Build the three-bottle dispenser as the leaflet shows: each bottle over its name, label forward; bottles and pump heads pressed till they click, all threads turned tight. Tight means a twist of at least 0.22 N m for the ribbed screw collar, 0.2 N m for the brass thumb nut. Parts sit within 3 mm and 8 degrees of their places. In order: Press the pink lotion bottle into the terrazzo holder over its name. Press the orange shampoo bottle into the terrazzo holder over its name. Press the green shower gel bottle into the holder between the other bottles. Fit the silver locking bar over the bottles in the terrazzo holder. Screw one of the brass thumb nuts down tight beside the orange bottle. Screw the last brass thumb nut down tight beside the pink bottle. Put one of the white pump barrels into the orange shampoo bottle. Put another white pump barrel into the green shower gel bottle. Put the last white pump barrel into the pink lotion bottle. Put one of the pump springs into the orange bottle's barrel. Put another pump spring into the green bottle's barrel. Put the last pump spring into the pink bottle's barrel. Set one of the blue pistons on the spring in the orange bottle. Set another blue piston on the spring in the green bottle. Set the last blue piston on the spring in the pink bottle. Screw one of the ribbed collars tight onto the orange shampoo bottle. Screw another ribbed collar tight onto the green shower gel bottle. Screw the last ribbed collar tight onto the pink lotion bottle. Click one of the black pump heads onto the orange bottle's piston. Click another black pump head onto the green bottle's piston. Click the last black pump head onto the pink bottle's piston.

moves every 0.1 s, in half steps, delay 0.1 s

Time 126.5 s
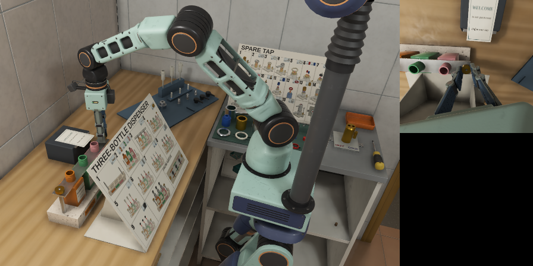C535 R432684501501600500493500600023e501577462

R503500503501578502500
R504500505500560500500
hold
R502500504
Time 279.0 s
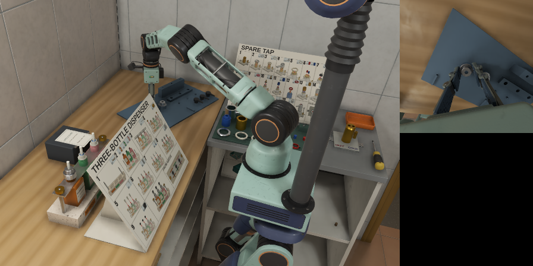C535 R464706593501600500486500599034e499607518

R500500500
hold
hold
R497494488
R493488473500498500500e489482474
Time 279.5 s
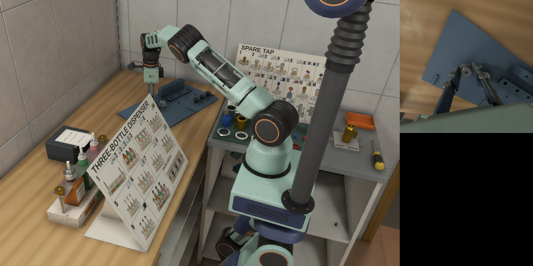C535 R464706593501600500486500599034e499606518

R484478448
R475470426500498500500
R469460407499496498500
R467454392499496498500
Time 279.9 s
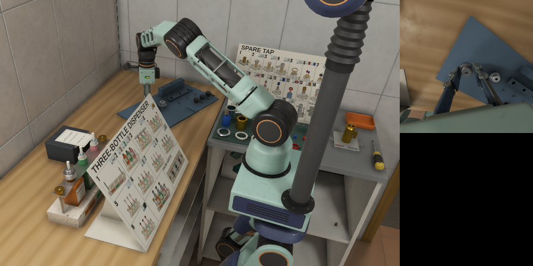C535 R459699577500600500484500599034e496596505

R466452389
R466452389497496499500
R466454390
R463454388499496498500
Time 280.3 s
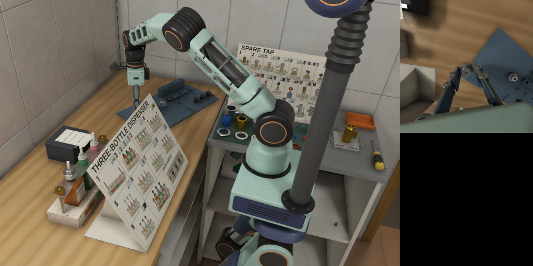C535 R452690556500600500482500598034e497586491

R463454388
R466454389499498498500
R466452389497496499500
R466454390
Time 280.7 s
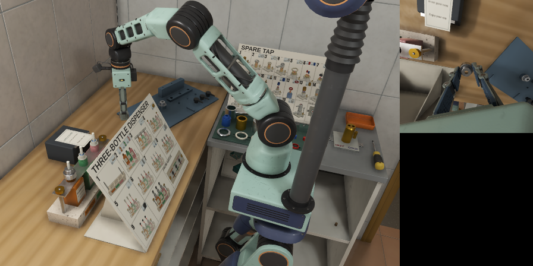C535 R443678528501600500479500598034e502576472

R464454389498496501500
R463454388
R466452389500496500500
R466454390499496498500
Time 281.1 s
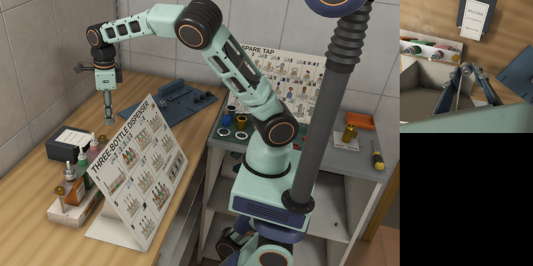C535 R436669507500600501477500597034e506572463

R465454391
R464456389498496501500
R467462397498496501500
R471472406e498510464
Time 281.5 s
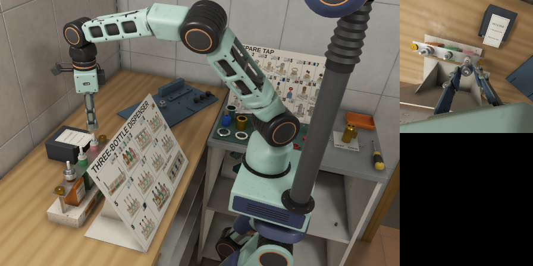C535 R429659483500600500474500597034e509571454

R478502429499498498500
R484532452
R492552477498498501500
R499558494
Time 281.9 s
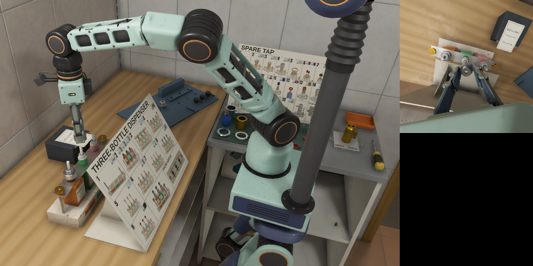C535 R424663469501600500473500596034e507575446

R500548500
R498536501
R500522500
R501512502
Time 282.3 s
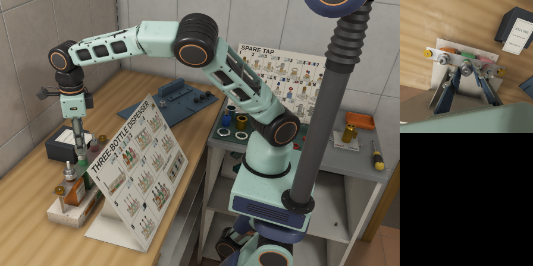C535 R424672469501600500473500596034e505577446

R500506500
hold
hold
hold
hold
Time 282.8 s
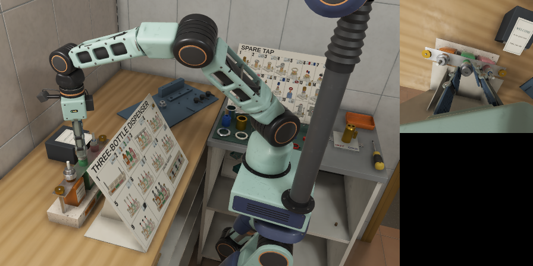C535 R424673469501600500473500596034e505577446

hold
R500502500501502502500
R500506500
R500506500
R500508500
R500508500
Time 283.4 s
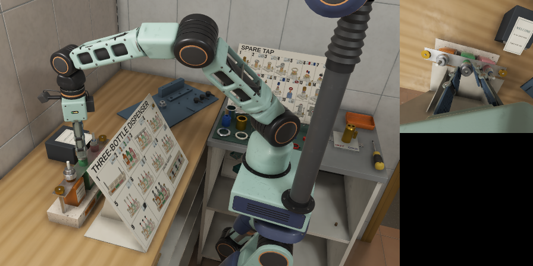C535 R424673469500600500474500596034e505577445

hold
hold
hold
R500504500
R500510500
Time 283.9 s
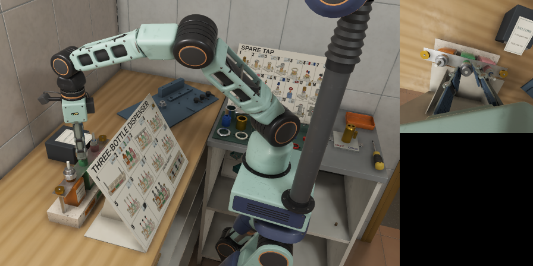C535 R424675469500600500474500596034e505577445

R500512500
R500510500
R500508500
hold
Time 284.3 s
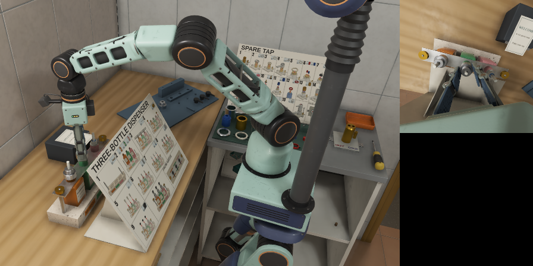C535 R424677469500600500474500596034e504578445

R500504500
R502504499
R502504499
R500504500
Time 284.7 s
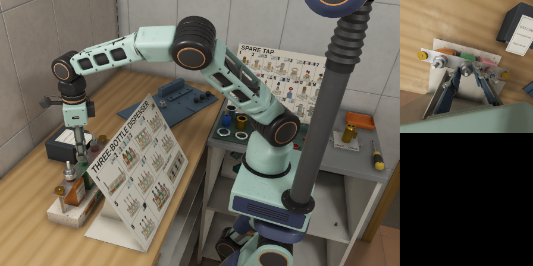C535 R424678469500600500474500596034e504578445

hold
R500504500502506499500
R500504500500544500500
R500504500500576500500
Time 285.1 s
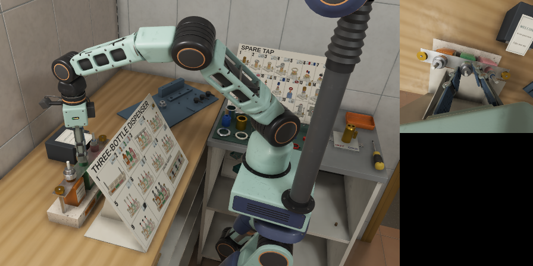C535 R424678469500600500475500597034e504578445

R502504499502558499500
hold
R500504500500504500500
hold
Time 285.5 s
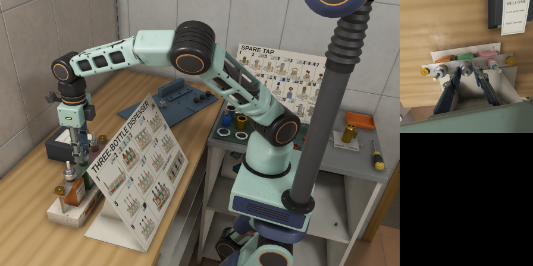C535 R424678469500600501512499599034e503579442

R500504500500500500510
R500504500499500498505
R500502500
hold
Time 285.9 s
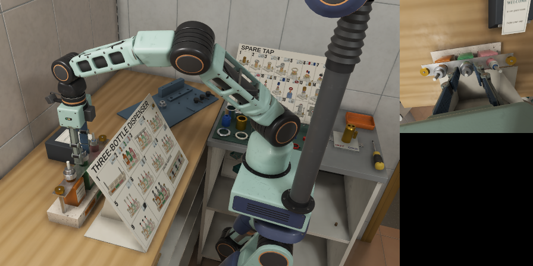C535 R424679469500600500512500599043e503580442

hold
R501498506
R498498512
R487498510500494500500
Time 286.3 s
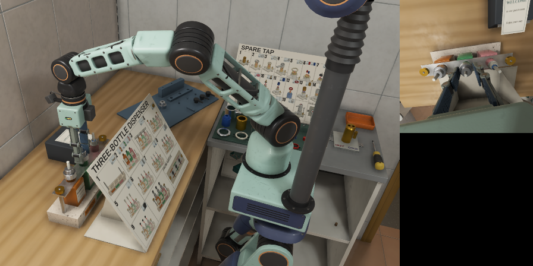C535 R424678470501600500512500599040e503580442

R476498504501486502500
R478500494501482502500
R494500485501482502500
R513500484500480500500
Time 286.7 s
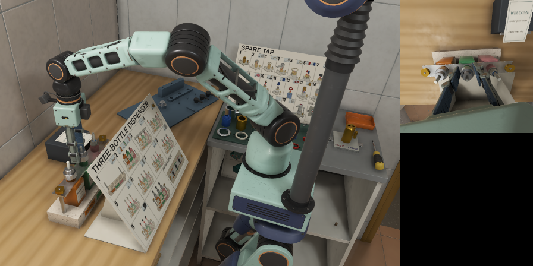C535 R421678469500600500501500600039e501581443

R525500493500480500500
R533500497499482498500
R535500500500482500500
R521500508499482498500
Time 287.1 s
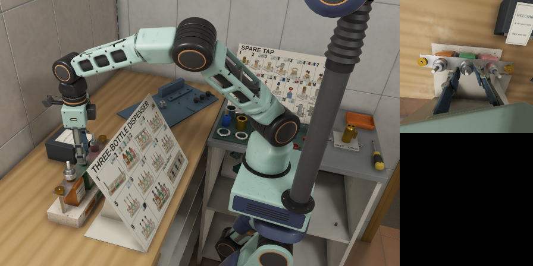C535 R427678469499600501486499599040e506577444

R504500516499482498500
R483502512500482500500
R472502501500482500500
R465500495500482500500
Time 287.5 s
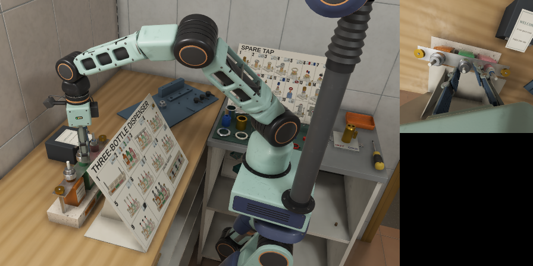C535 R426678470500600500474500597040e505577446

R468500492500482500500
R483500486501482502500
R501500482501482502500
R518500490501482502500
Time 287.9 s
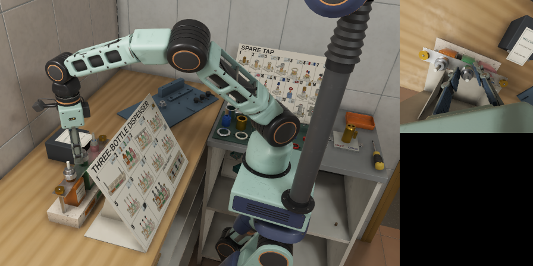C535 R421679468501600500461500592039e501580446

R528500505500482500500
R533500510499482498500
R530500513499482498500
R513500516499482498500
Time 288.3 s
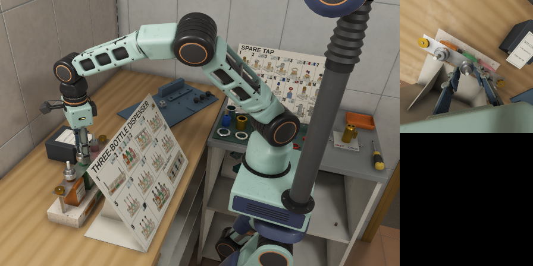C535 R426679470500600501448499586040e505576447

R498500516499482498500
R483500505500482500500
R476502489500482500500
R470502480500482500500
